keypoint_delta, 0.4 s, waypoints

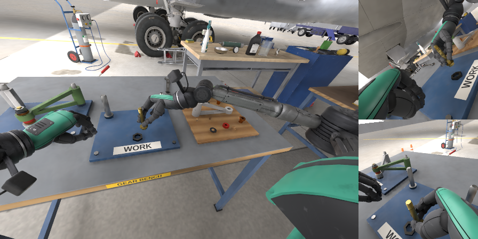R -88 307 343, -55 73 -41, -58 1 81, 5, tips 15 36 124, 24 53 126, 6 57 125, -10 43 56, -22 41 51. L -233 316 284, 22 80 55, -31 59 -74, 0, tips 15 -41 123, 21 -51 125, 4 -50 125, -12 -51 122, -27 -53 110. Base. Head -31 30. Camera 371, 7 64 77, 99 -11 0

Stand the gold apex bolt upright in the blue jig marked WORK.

R493527497481464478484464469t502516495i498492497m500493497r500500500l500500500 L500500500t501497499i500502499m500500500r500500500l500500500 B500500500
